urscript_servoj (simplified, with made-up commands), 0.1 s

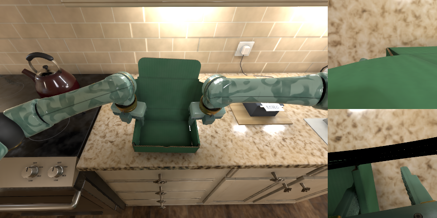R joints 95 37 -105 108 95 -81 95, 486 -140 70, 25 5 -97, 8 -100 -3, 57. L joints 71 31 -74 102 97 -111 89, 489 117 68, 19 -3 -98, -23 -97 -2, 48. Torso joints 387. Base. Head 0 46. Camera 131 0 511, 70 0 -72, 0 -100 0
right: servoj([1.6572, 0.6417, -1.8353, 1.8822, 1.6507, -1.4169, 1.6514])
right: rq_move(123)
left: servoj([1.2436, 0.5392, -1.2969, 1.7863, 1.6961, -1.9354, 1.5594])
left: rq_move(145)
set_torso([0.387])
set_base([0.000, 0.000, 0.0000])
set_head([0.0008, 0.7987])

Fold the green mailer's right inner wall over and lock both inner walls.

right: servoj([1.6130, 0.6335, -1.8389, 1.8331, 1.6027, -1.3852, 1.6142])
right: rq_move(127)
left: servoj([1.2037, 0.5254, -1.2867, 1.7341, 1.6316, -1.8890, 1.4919])
left: rq_move(149)
set_base([0.000, 0.000, 0.0002])
